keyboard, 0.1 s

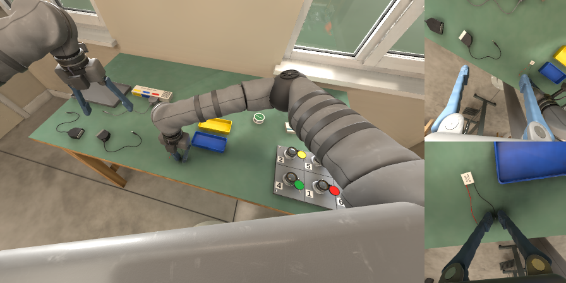R -131 616 321, 0 100 0, 97 0 -24, 14. L -349 409 398, 0 100 0, 99 0 13, 124. Camera 633, 0 84 55, 100 0 0

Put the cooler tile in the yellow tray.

R> f1 w1 x14
